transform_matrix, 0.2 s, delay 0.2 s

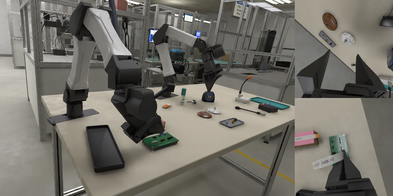R 437 -189 63, 14 60 -79, 98 -18 4, 0. L 322 322 113, 57 -12 -81, -35 86 -37, 75. Camera 772 -628 330, -65 70 -29, 70 70 10
right matrix: 0.121 0.983 0.139 0.437 0.782 -0.181 0.596 -0.189 0.611 0.037 -0.791 0.063; gripper: 0.000
left matrix: -0.744 -0.348 0.571 0.322 -0.495 0.860 -0.121 0.322 -0.449 -0.373 -0.812 0.113; gripper: 0.075

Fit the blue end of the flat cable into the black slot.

right matrix: 0.139 0.986 0.088 0.434 0.821 -0.165 0.547 -0.152 0.554 -0.003 -0.832 0.052
